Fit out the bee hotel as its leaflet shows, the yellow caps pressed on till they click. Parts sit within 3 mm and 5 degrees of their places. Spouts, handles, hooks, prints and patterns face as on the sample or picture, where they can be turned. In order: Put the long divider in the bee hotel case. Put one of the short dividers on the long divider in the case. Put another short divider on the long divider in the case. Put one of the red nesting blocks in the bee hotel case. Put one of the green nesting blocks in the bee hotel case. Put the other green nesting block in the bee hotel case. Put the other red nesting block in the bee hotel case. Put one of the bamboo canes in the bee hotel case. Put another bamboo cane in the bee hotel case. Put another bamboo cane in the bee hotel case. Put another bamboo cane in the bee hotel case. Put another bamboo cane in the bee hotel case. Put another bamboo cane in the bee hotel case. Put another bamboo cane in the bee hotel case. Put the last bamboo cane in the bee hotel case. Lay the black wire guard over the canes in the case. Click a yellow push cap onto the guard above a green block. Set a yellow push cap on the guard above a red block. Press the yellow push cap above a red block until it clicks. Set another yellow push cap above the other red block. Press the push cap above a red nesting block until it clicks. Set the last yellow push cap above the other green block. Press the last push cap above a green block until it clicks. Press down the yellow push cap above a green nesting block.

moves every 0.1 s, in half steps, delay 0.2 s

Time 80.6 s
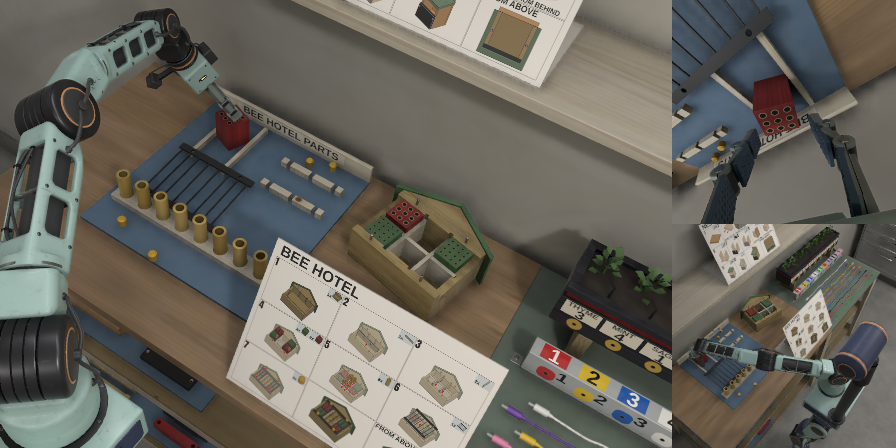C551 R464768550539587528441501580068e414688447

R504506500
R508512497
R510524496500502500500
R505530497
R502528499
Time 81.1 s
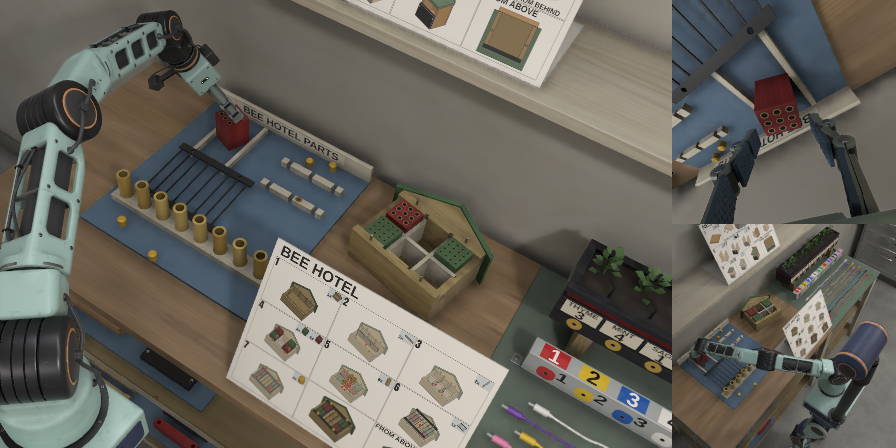C551 R465770550539587528441501580068e414689447

R500520500
hold
R500504500
R500500500500500500478
hold
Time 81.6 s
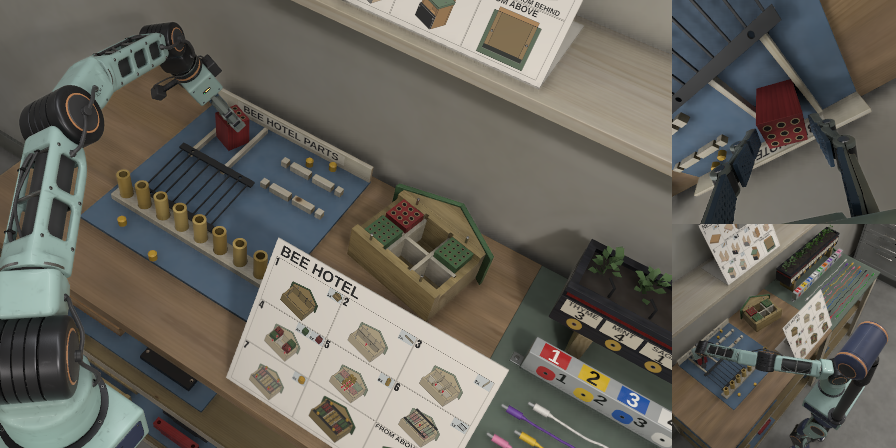C551 R465775549540587528441501581068e414691448

R500500500
hold
hold
hold
hold
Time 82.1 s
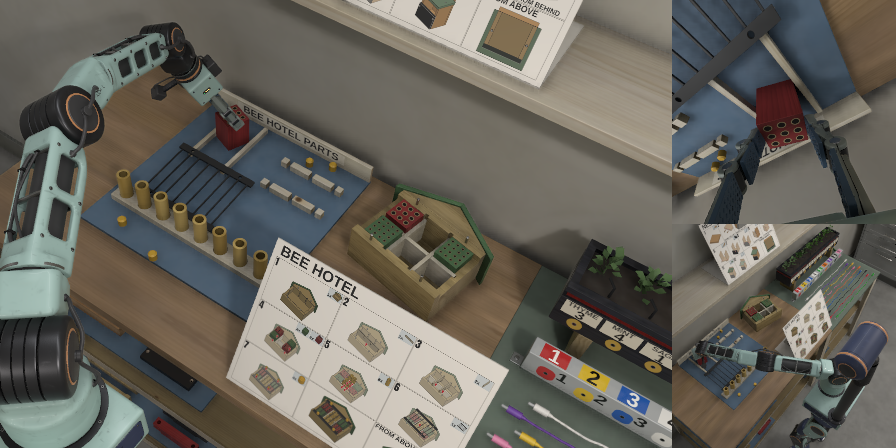C551 R465775549540587528441501581056e414691448

hold
R500484500
R502462499
R509430492500498500500
R520408480
R537408465500496500500
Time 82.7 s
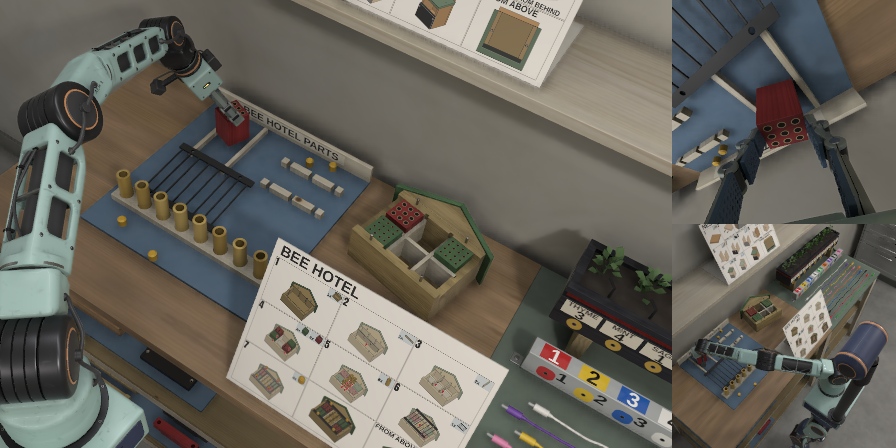C551 R466767549540587528441501581055e414685447

R552422451
R565442438499498498500
R574456430499498498500
R577472428
R581482426498498501500
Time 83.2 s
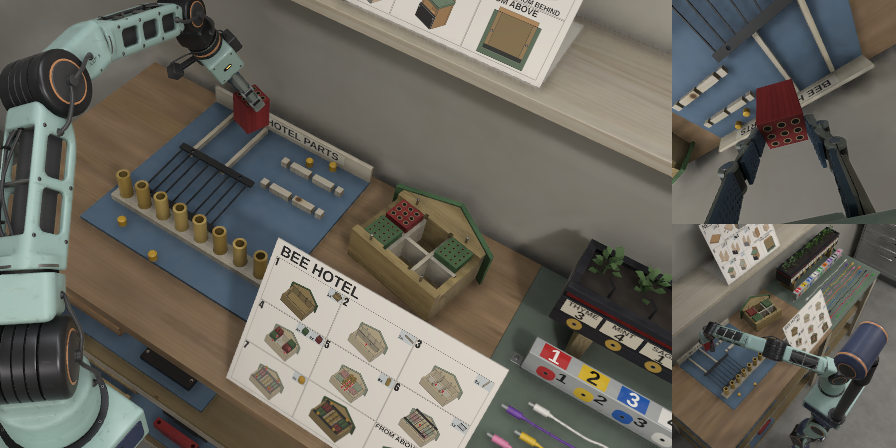C551 R481748535539587530438501579055e417663437

R580492424498496501500
R581496423
R581498423499498498500e537466469
R578500425e540470470
R580500424499498498500e548472467
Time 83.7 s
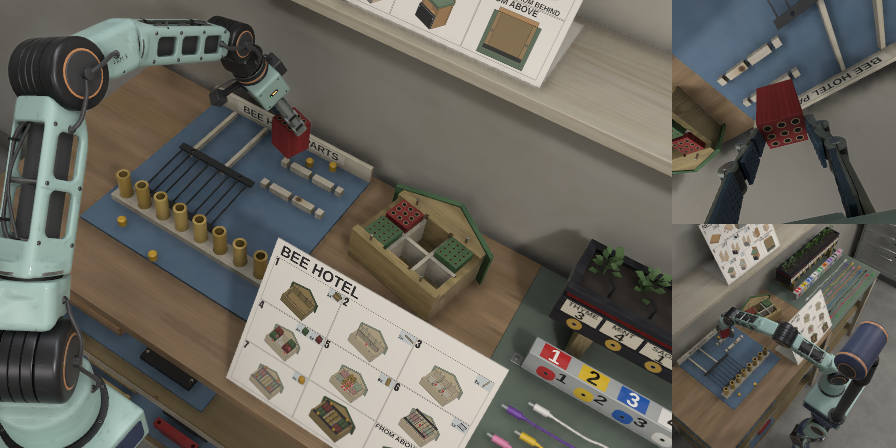C551 R503746514538587531436501577055e427650428

R582498424500496500500e553474464
R581498426
R580498424498498501500
R578500425498498501500
R581500426500498500500
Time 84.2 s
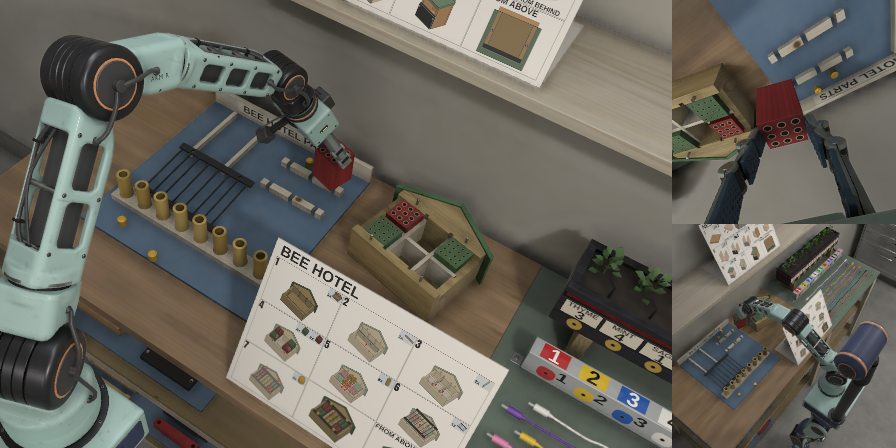C551 R525746493537588531434501575055e442643418

R582498424502496499500
R581498423
R581500423500498500500
R579500427500498500500
R580502424499496498500
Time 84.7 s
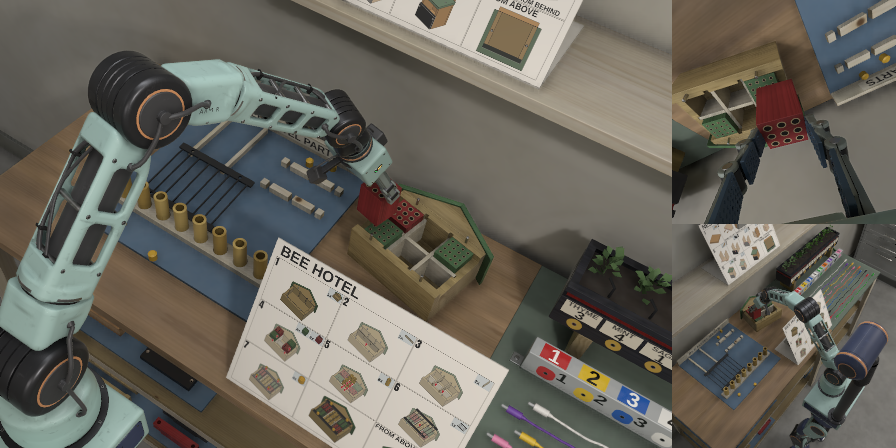C551 R547746472536587533432501573055e458641406

R580506424
R579512427500498500500
R571518432500498500500
R548524453502498499500
R526526477
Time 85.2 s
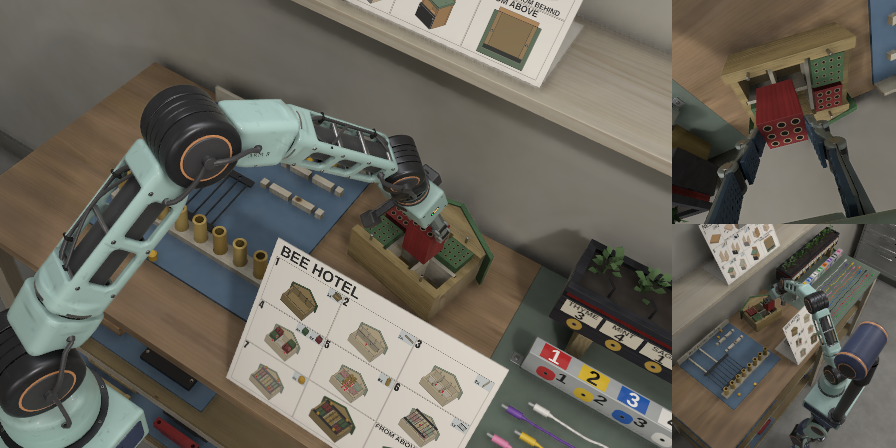C551 R568749452535588533430501571055e474645395

R507516493
hold
hold
hold
hold
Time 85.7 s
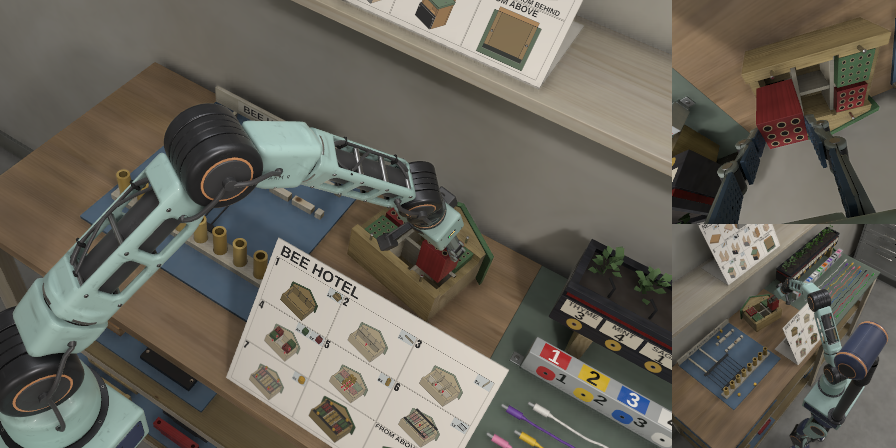C551 R571752448535587534430501571055e477647394

R497506499
R496514498501498502500
R496518498
R499516498
R500518500
R500520500
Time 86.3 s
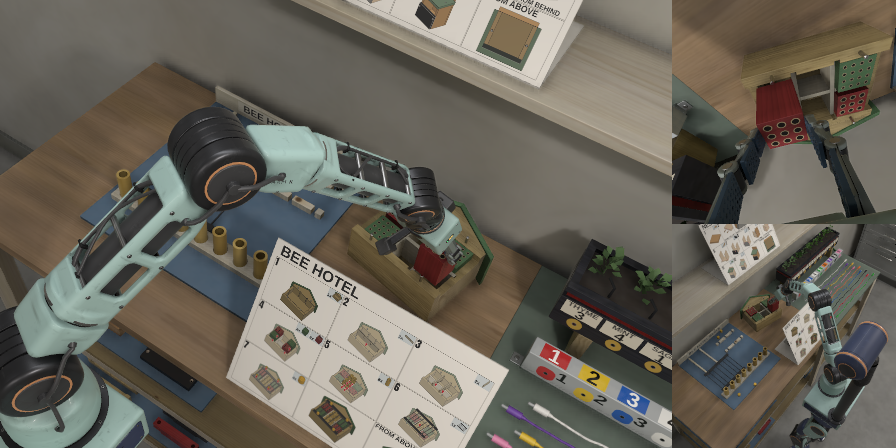C551 R571755448534587535429500570055e478647393

R500522500
R500524500
R500530500
R500540500
R500546500
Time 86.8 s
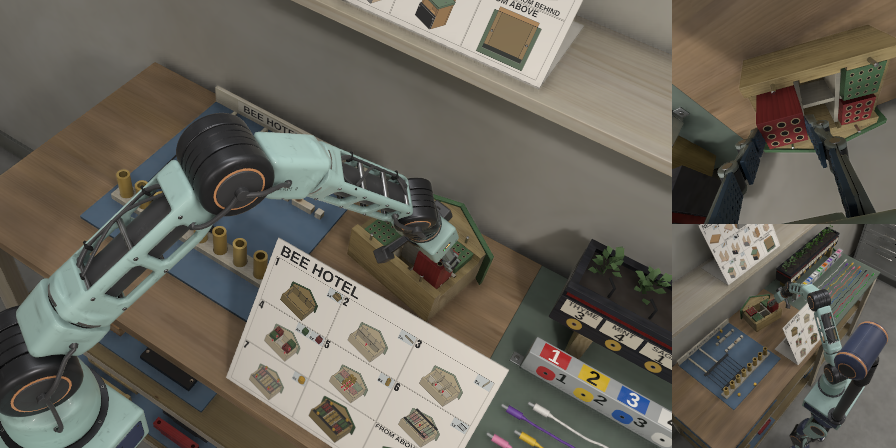C551 R571762448534587535429500570055e481651393

R500544500
R499536498
R500528500
R500518500
R500510500
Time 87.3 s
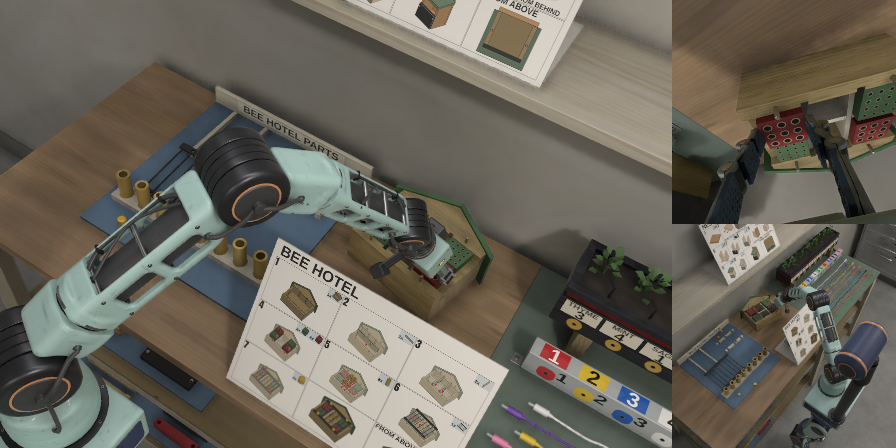C551 R571773448534587535429500570055e486656394

hold
hold
R502500499500500500510
R502500499500502500508
hold
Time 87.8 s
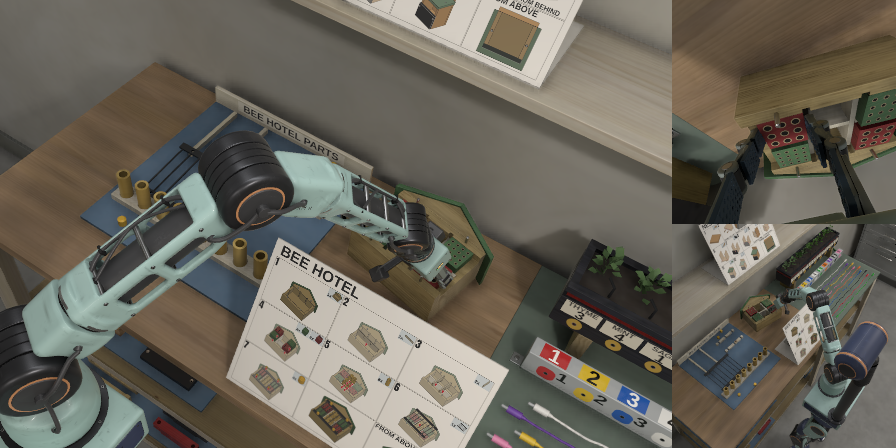C551 R571775448534587535429500570055e487657394

hold
R499498498
R500486500
R498470501
R491446501498502501500e466470514
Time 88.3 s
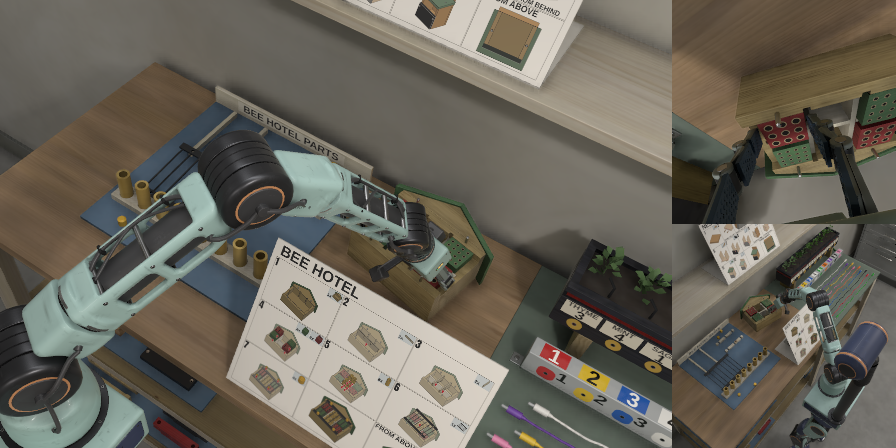C551 R571774448534587534430500571064e486656394

R479426501498506504474
R458420505498508504500
R437426504496510505500
R418444505496510505500
R405458508496510505500
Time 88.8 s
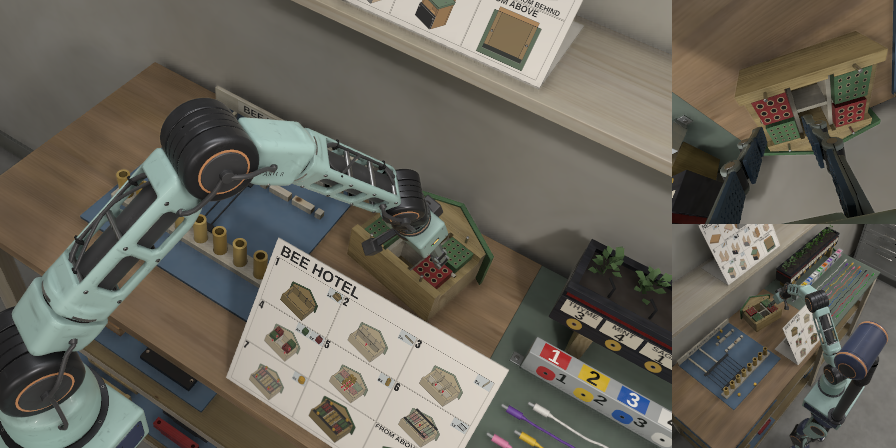C551 R562755449534589531434500575039e472644397

R400474506495510503500
R398484507495510503500
R397492508496510505500
R395498509496510505500
R392502509496510505500
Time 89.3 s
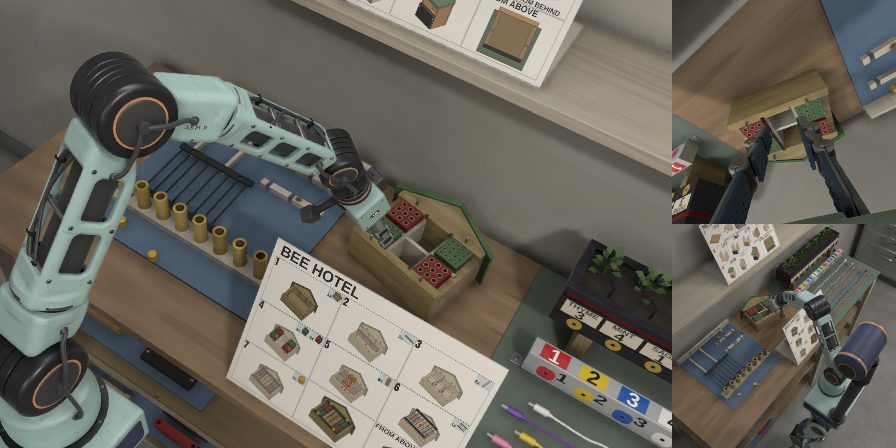C551 R535748451534591525441500581037e450632398

R394506508496510505500
R394514505496510505500
R398520507496510505500
R398534507497510507500
R407546506496510505500
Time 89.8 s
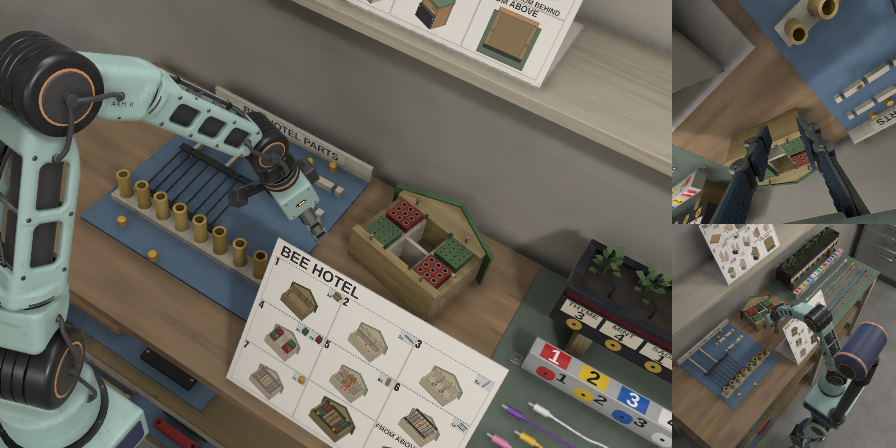C551 R506750453533592519449500586037e431628398

R429564504496510505500
R448576504498510504500
R472566501499508503500
R488544500
R498520501
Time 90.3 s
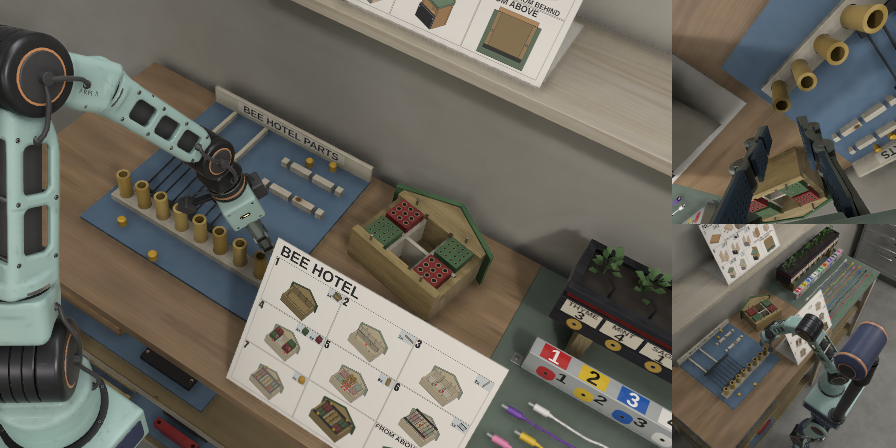C551 R489767454532594514457501590037e423633408

R500506500
hold
R500498500498500501500
hold
hold
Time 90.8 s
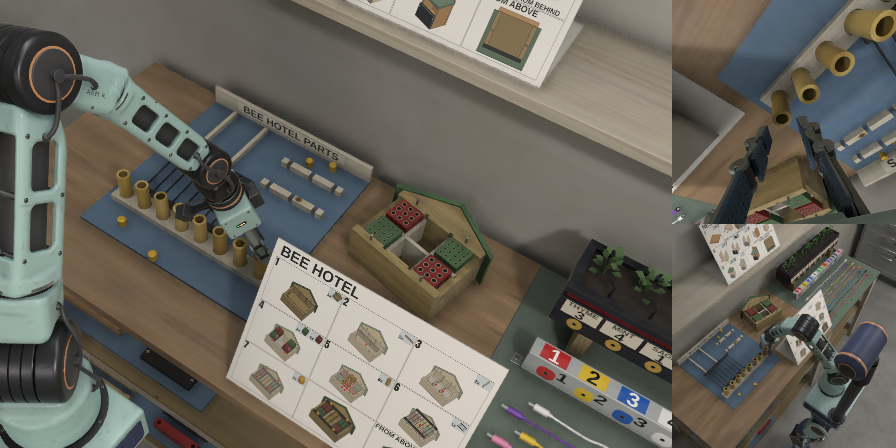C551 R489769454531594514458501591037e424634410

R500510500
R500520500
R500522500
R500518500
R498512501
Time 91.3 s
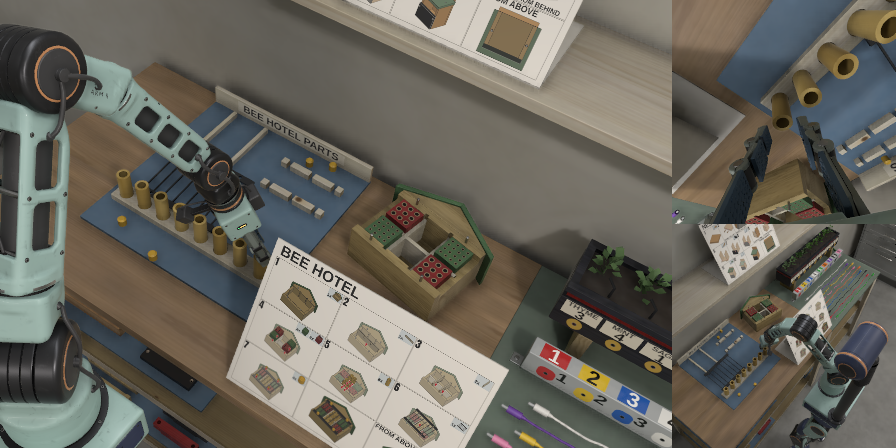C551 R489772454531594513458501591037e426636412

hold
R500500500
R500500500501500502481
R500500500
hold
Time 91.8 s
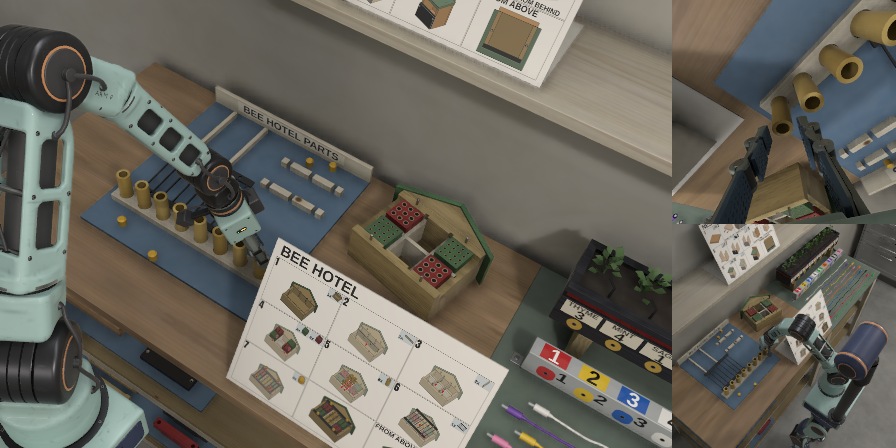C551 R488774454531594514458501591036e427636413

hold
hold
hold
R500484500
R500466500
R504446500
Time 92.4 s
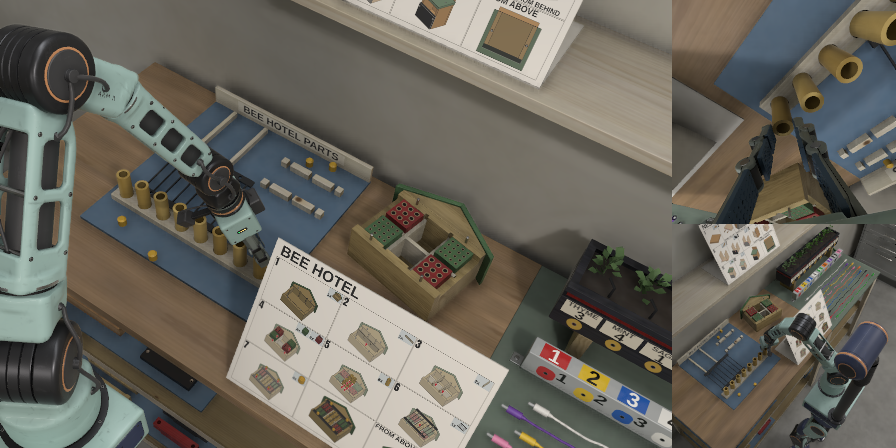C551 R488774454530594514458501591026e427635412

R511432503500498500500
R533420508e488476463
R554420511499498498500
R576432519
R593450520500498500500
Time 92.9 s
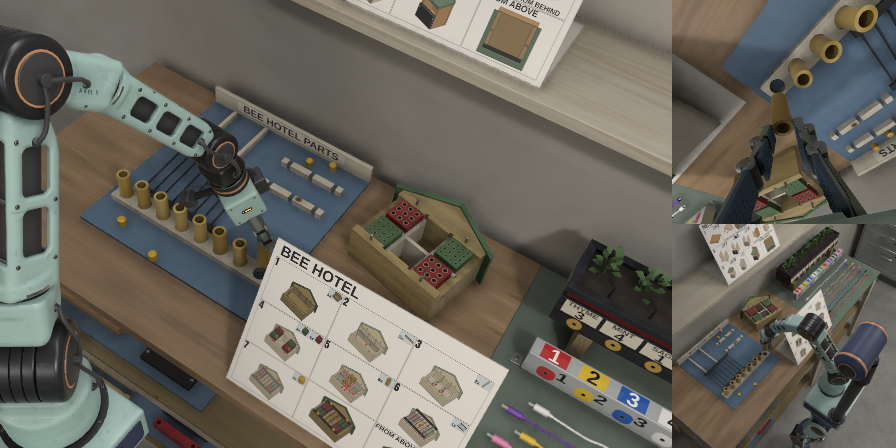C551 R492758455530594514457500590026e424630404

R601468521500496500500
R604478522
R605488524
R605496524503498498500
R608498524503496498500
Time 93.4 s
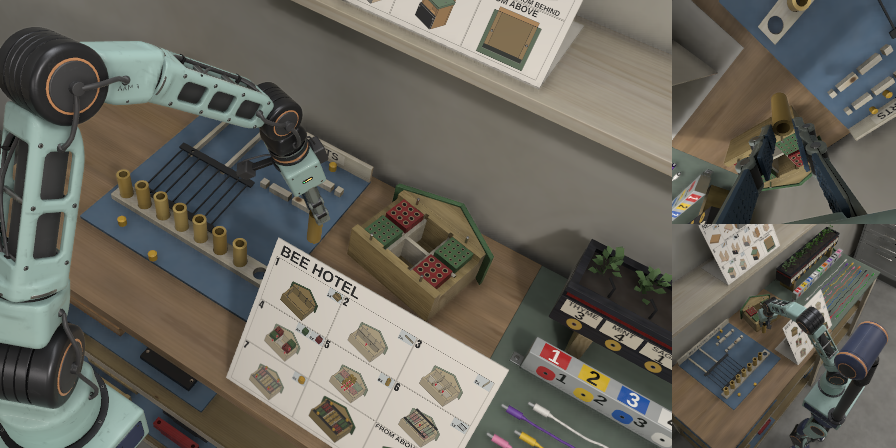C551 R519745461530594514455501589026e438635408

R609500523
R605502524501498497500
R605502524501498497500
R605504524502498499500
R607506523502498499500
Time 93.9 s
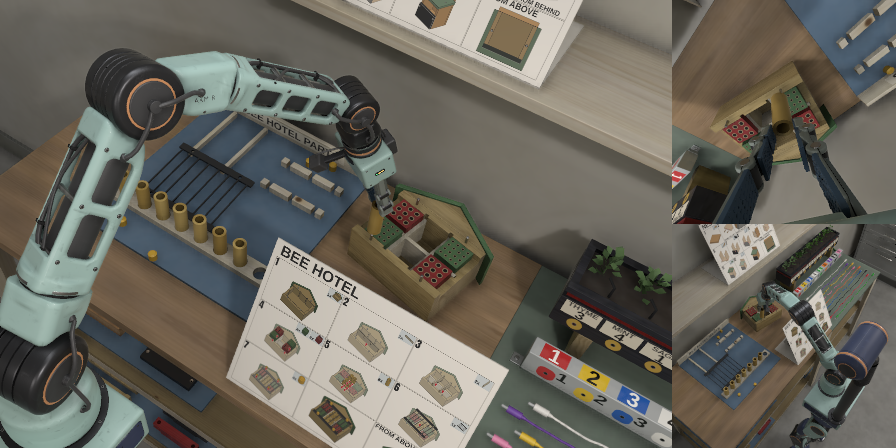C551 R545745466530594515453501588026e454645415

R605512524
R594518521502496496500
R563524514
R531526509
R508514505502500499500
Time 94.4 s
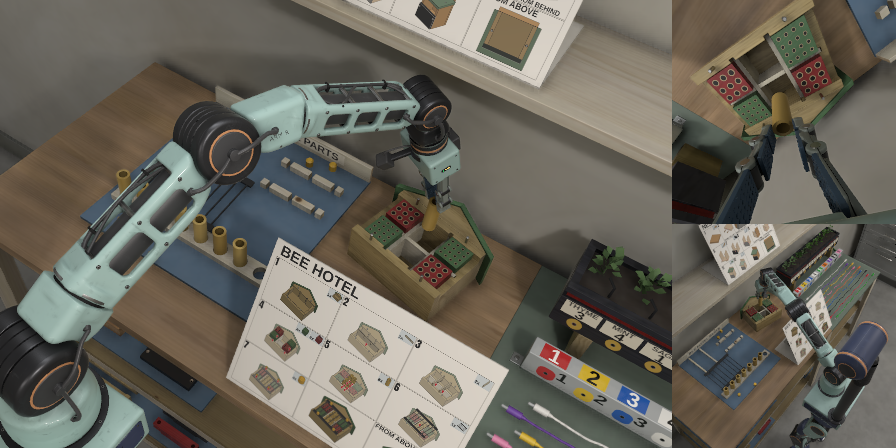C551 R575749472530594515450501587026e480672417

hold
R500500500
hold
hold
R500504500498500501500
R501510502
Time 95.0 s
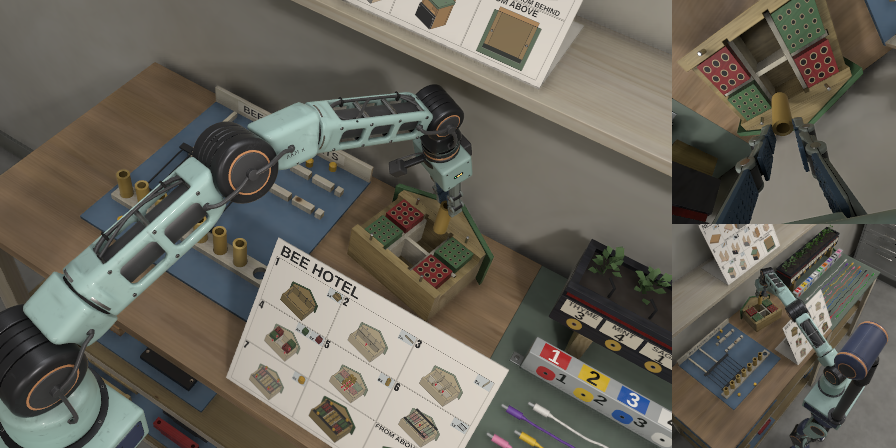C551 R577752473530594516450501587026e481674417

R501516502498500501500
R500516500
R500518500
R500520500
R500522500
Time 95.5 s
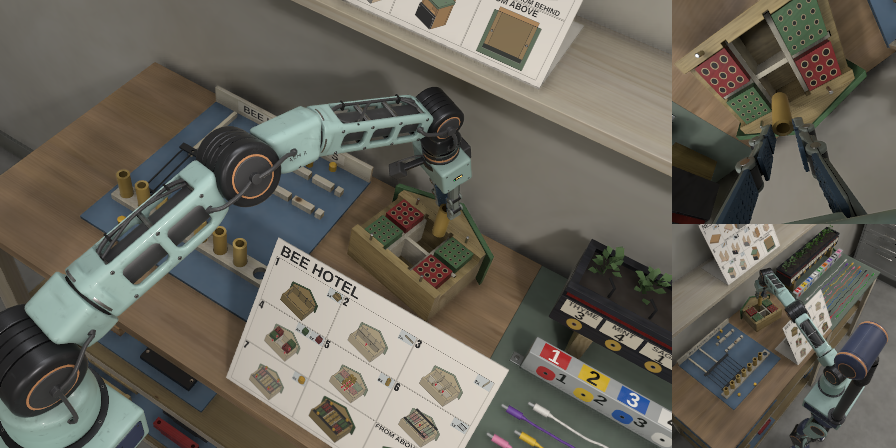C551 R577755473529594515450501587026e482677418

R500524500
R500530500
R500540500
R503546501
R503546501
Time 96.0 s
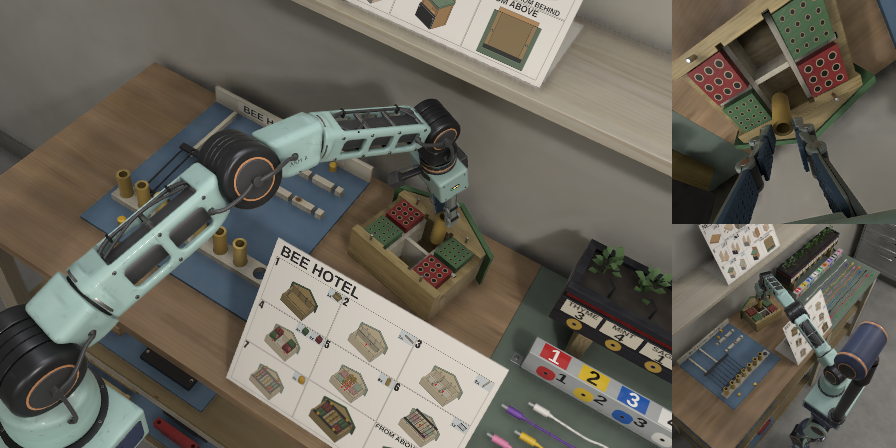C551 R577762473529595515450501587026e483680419

R502534499
R500520500
R500508500
hold
hold
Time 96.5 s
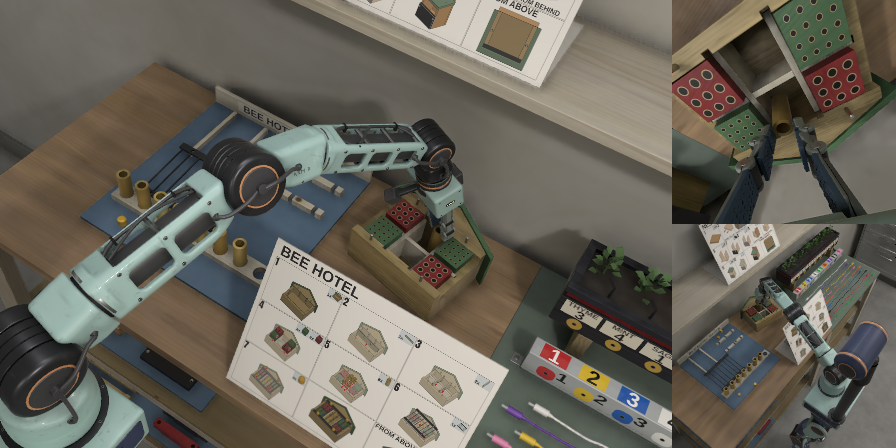C551 R578772473529595515450501587026e484683419

hold
R500498500500500500510
R500498500500500500509
hold
hold
R500494500
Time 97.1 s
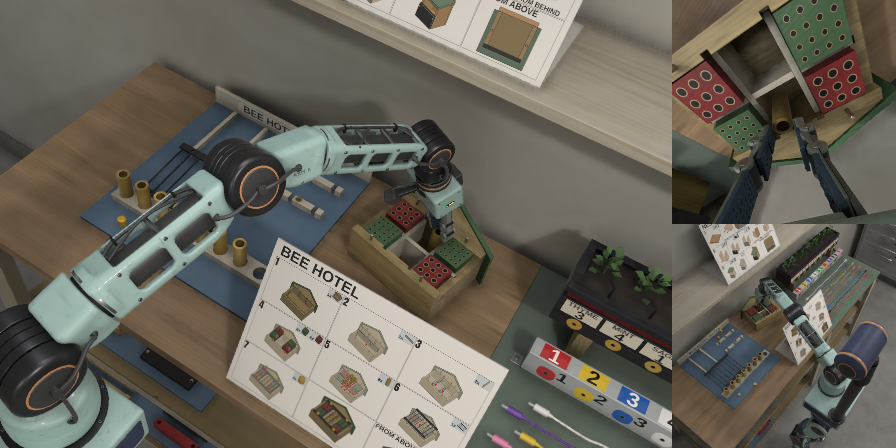C551 R578771473529594515450501587035e484683419

R497480499
R477470498
R444466493
R416472491500500500503e429408511
R403480488
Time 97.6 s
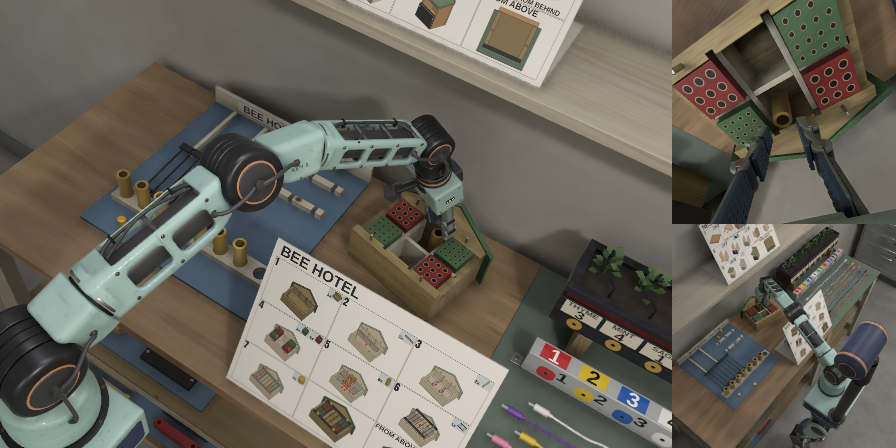C551 R574767473529594515450501587035e479674420

R397490487
R399496486
R399498486
R397500487
R397500487
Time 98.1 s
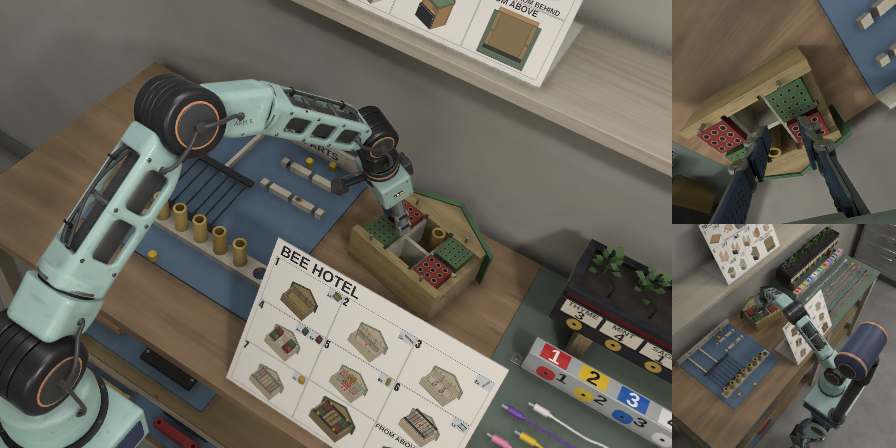C551 R548763470530594516450501587038e458652419

R399500486
R397500487
R399500486
R399502486500500500500
R397502487
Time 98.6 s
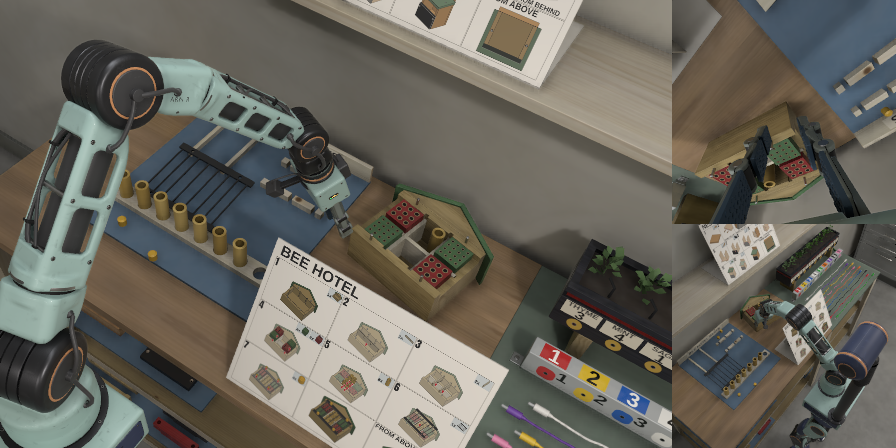C551 R522762466530594516450501587038e444642416

R400504487
R400506487
R400510487
R403516488
R427522489
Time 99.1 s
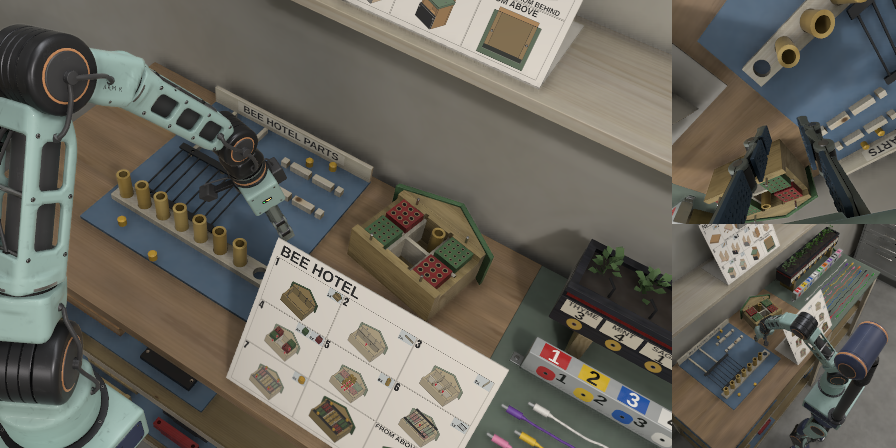C551 R494763463530594517450501587038e426635411

R459526495
R486522500
R497512499
hold
hold
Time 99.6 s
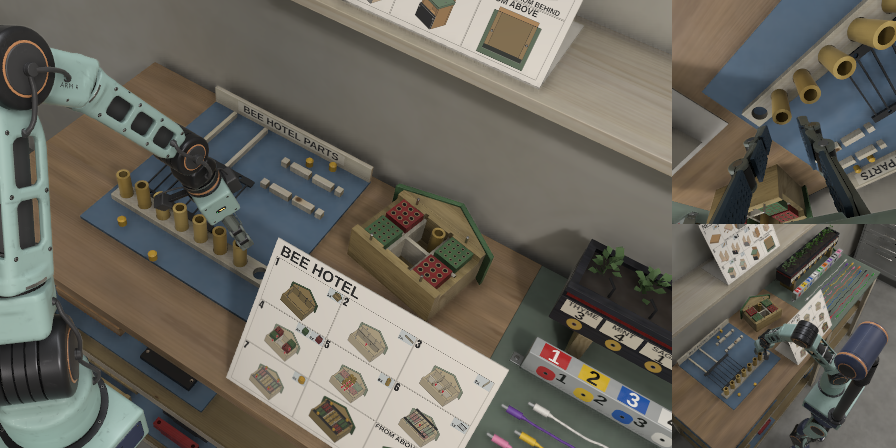C551 R478769461530594516450501587038e417635411

hold
hold
R500510500
R500520500
R500524500500502500500
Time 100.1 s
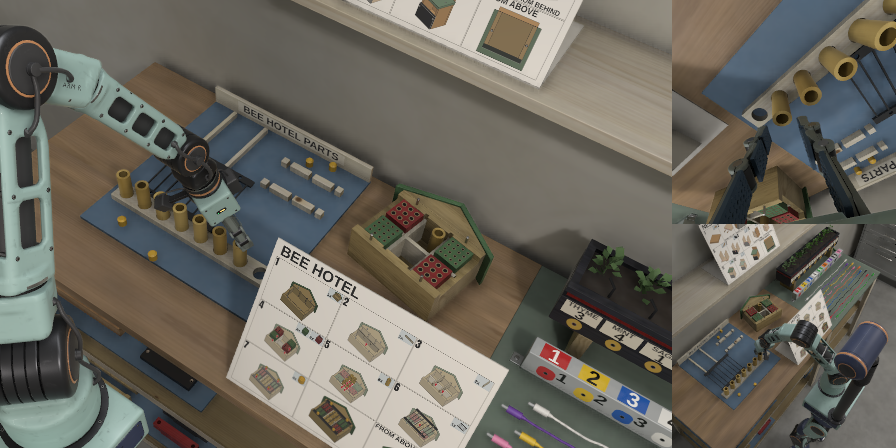C551 R478770461530594516450501587038e418635412

R500522500
R500512500
hold
hold
R500500500500500500481
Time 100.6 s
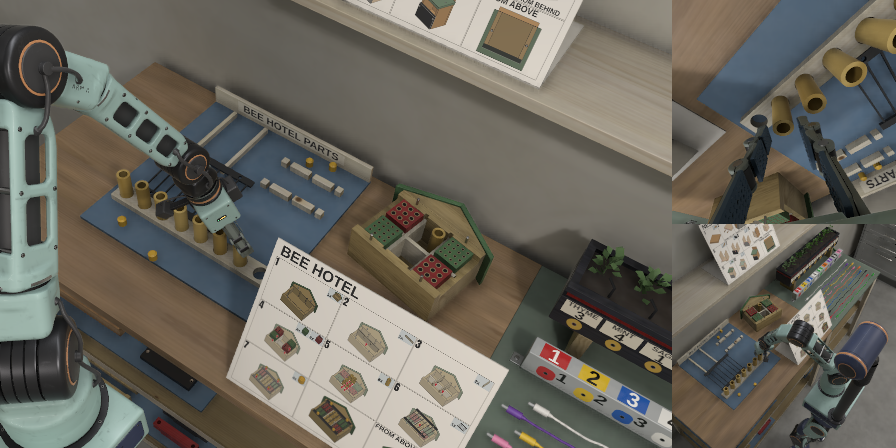C551 R478774461530594516451501587038e419637414

hold
hold
hold
hold
hold
hold
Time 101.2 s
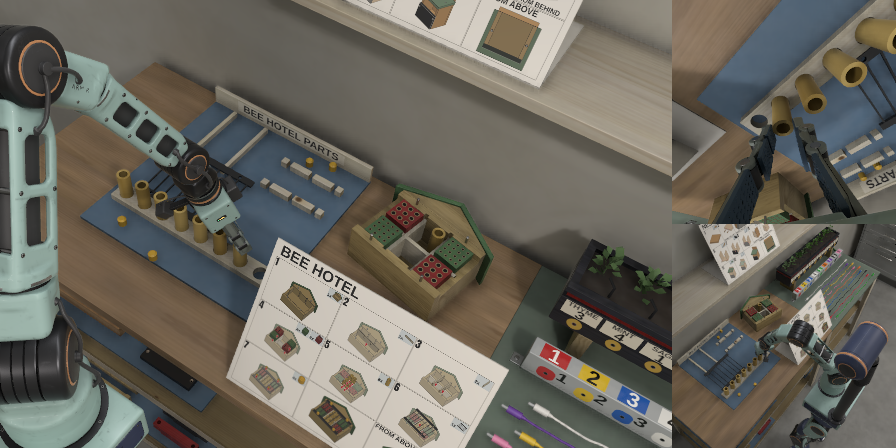C551 R478774461530594516451501587026e419637414

hold
R500484500500500500504
R501466502
R506444501
R517428504e481476462
R543422508
R570428513
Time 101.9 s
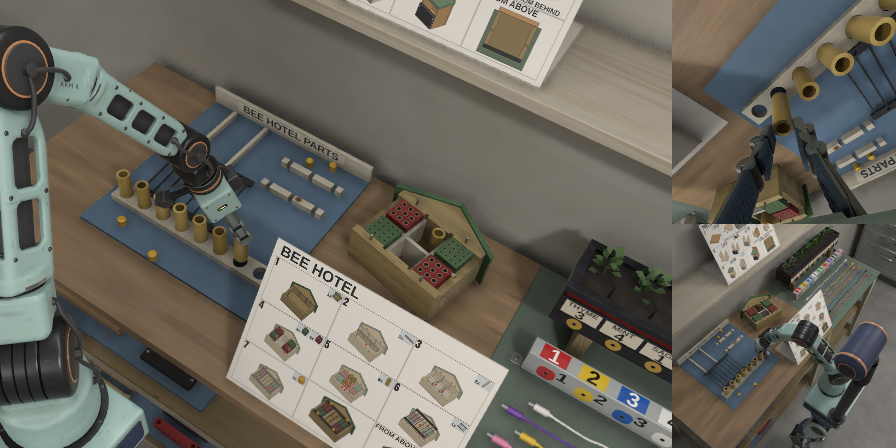C551 R480763461530594516451500587026e416632408

R593444517
R604460519
R605478521
R608488522
R610494521
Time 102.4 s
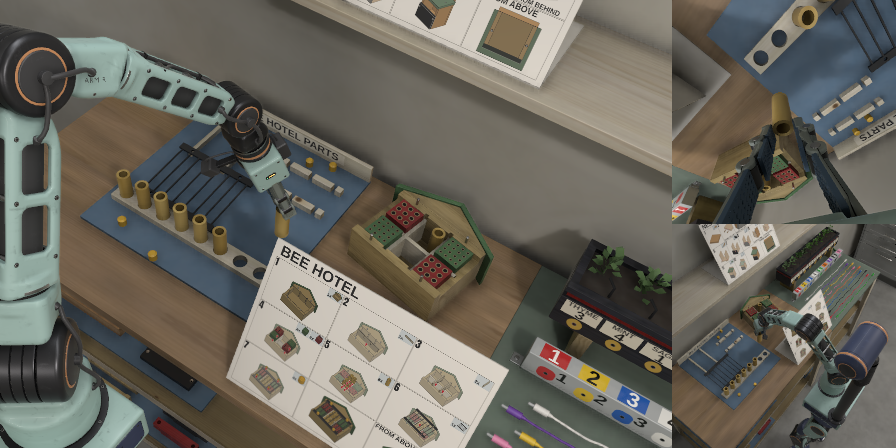C551 R504749466529594515451501587026e427633409

R610498521
R610500521
R608500522
R610500521
R610500521
